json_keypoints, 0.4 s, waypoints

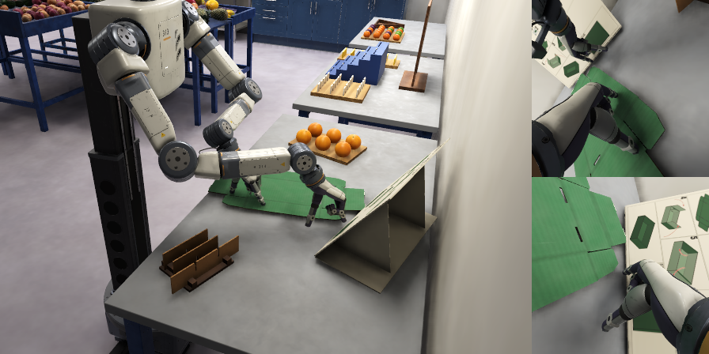R 668 -201 883, 6 -26 -96, 82 56 -10, 72, tips 15 -13 123, 15 106 124, 6 44 75, -10 40 66, -22 39 60. L 408 -120 871, 5 13 -99, -94 34 0, 72, tips 16 12 123, 15 -106 123, 6 -44 74, -10 -40 66, -22 -39 60. Base. Camera 700 -1263 1624, -17 85 -50, 97 22 4
{"right": {"points": [660.8, -170.7, 999.2, 629.9, -227.4, 888.0, 705.6, -175.4, 878.8], "thumb": [15.3, -12.5, 122.9], "index": [15.0, 105.7, 123.7], "middle": [6.4, 43.9, 74.5], "ring": [-9.9, 40.2, 66.4], "little": [-21.7, 39.5, 59.5]}, "left": {"points": [402.5, -136.3, 990.0, 364.6, -104.8, 871.2, 451.4, -136.2, 871.0], "thumb": [15.6, 12.2, 123.0], "index": [14.8, -106.2, 123.4], "middle": [6.4, -43.9, 74.5], "ring": [-10.0, -39.7, 66.4], "little": [-21.6, -38.7, 59.6]}, "base": [0.0, 0.0, 0.000]}

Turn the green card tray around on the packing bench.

{"right": {"points": [663.5, -171.0, 998.4, 632.0, -227.4, 887.2, 708.0, -176.2, 877.9], "thumb": [14.5, -12.1, 123.5], "index": [14.9, 106.0, 124.2], "middle": [6.4, 43.9, 74.4], "ring": [-9.7, 40.5, 66.8], "little": [-21.3, 38.7, 60.2]}, "left": {"points": [402.7, -135.8, 965.9, 369.5, -106.0, 847.0, 447.4, -134.2, 847.0], "thumb": [15.6, 12.3, 123.4], "index": [15.1, -105.5, 123.9], "middle": [6.4, -43.9, 74.4], "ring": [-10.5, -39.5, 66.8], "little": [-20.5, -38.4, 59.9]}}
